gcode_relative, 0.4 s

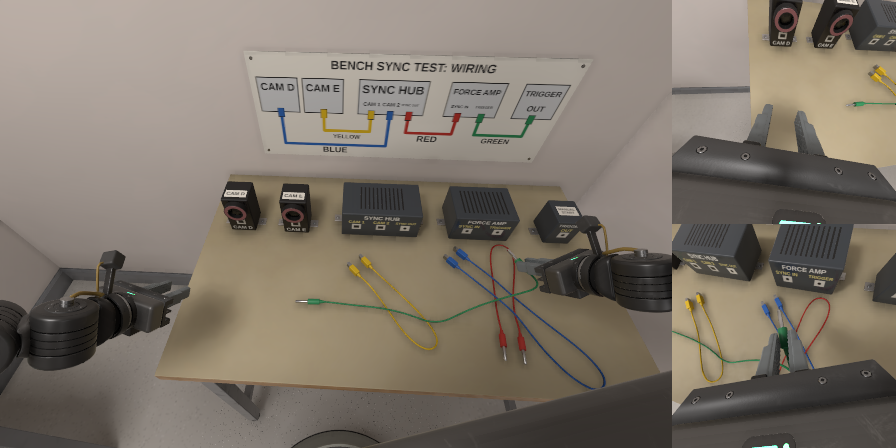R 397 -477 149, 64 13 -76, 20 -98 0, 12. L 483 234 151, 61 -35 -71, -50 -86 0, 32. Base. Camera 124 -15 727, 62 -13 -78, -20 -98 0

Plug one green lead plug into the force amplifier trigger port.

T1 G91 G1 X39.3 Y-31.2 Z-50.4 A-0.3 B-0.4 C-16.1 S0.2
